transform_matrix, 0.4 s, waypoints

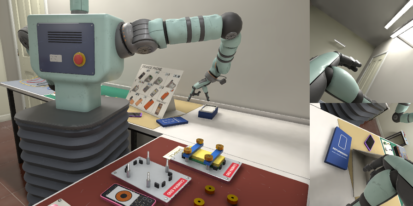R 375 -418 110, 21 2 -98, -21 98 -2, 61, tips 13 -11 103, 13 89 104, 5 37 62. L 487 327 483, 97 21 11, 24 -87 -44, 81, tips 13 10 103, 18 -89 104, 3 -89 105. Base. Camera -729 -521 386, 92 28 -27, 29 -96 2
right matrix: -0.955 -0.211 0.211 0.375 -0.211 0.977 0.021 -0.418 -0.210 -0.025 -0.977 0.110; gripper: 0.061; thumb: 0.013 -0.011 0.103; index: 0.013 0.089 0.104; middle: 0.005 0.037 0.062
left matrix: -0.004 0.240 0.971 0.487 -0.453 -0.866 0.212 0.327 0.891 -0.439 0.112 0.483; gripper: 0.081; thumb: 0.013 0.010 0.103; index: 0.018 -0.089 0.104; middle: 0.003 -0.089 0.105
base: 0.000 0.000 0.000

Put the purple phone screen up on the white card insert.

right matrix: -0.765 -0.627 0.149 0.288 -0.627 0.777 0.053 -0.323 -0.149 -0.053 -0.987 0.112
left matrix: -0.004 0.239 0.971 0.487 -0.453 -0.866 0.211 0.327 0.891 -0.439 0.112 0.483
